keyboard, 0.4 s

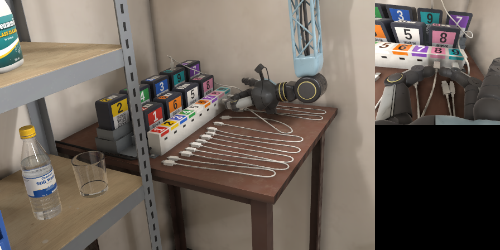R 105 440 1279, -83 24 50, 50 -3 86, 8, tips 0 -18 159, 30 125 157, 0 13 161, -30 124 157. Base. Camera 484, -3 37 93, 100 9 0

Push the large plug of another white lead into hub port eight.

> a2 w1 x8
